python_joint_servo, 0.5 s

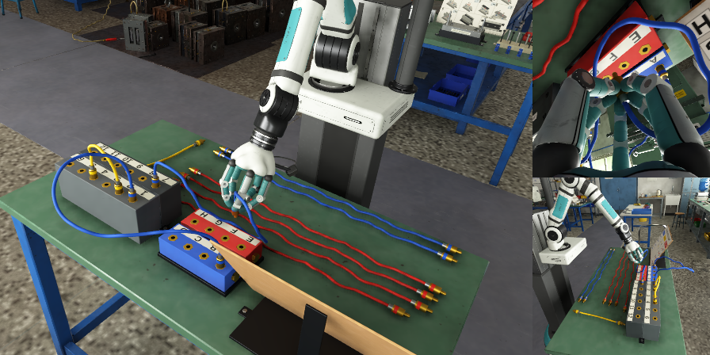R joints -11 22 121 -46 14 59, 620 61 140, 46 -9 -88, 88 -8 47, 13, tips 0 -16 142, 14 -7 146, 10 11 144, -9 10 145, -12 -5 145. Torso joints 706. Base. Camera 1290 561 798, -69 -44 -57, -57 82 6
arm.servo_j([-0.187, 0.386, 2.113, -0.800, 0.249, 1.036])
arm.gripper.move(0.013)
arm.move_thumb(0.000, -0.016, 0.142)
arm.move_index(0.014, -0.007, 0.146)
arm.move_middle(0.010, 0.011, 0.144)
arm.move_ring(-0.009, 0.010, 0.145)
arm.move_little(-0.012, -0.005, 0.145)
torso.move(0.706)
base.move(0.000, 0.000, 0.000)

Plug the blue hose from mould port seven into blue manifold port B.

arm.servo_j([-0.154, 0.575, 1.837, -0.741, 0.247, 0.944])
arm.gripper.move(0.000)
arm.move_thumb(0.000, -0.016, 0.141)
arm.move_index(-0.001, 0.001, 0.137)
arm.move_middle(0.002, 0.004, 0.138)
arm.move_ring(0.000, 0.000, 0.138)
arm.move_little(0.002, 0.001, 0.137)
